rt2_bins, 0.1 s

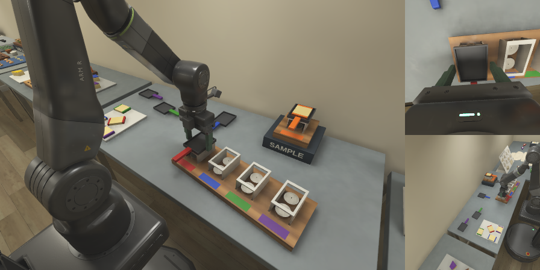R 409 -52 82, 1 0 -100, -10 -99 0, 82. Base. Camera 26 -385 512, 60 50 -62, 60 -80 -5

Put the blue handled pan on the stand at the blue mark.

0 134 130 135 128 128 128 66 128 128 128
